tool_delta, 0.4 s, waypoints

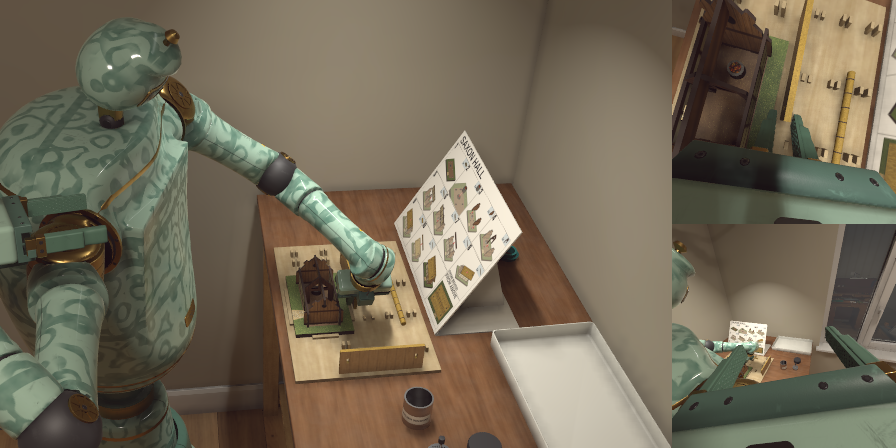R -288 652 930, 90 8 43, 44 -20 -88, 110. L 102 1236 1495, -9 87 49, 98 0 17, 21. Base. Camera 1276, 3 57 82, 100 -5 0

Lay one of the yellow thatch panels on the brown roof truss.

R499499501 L500500500500499500479 B500500499
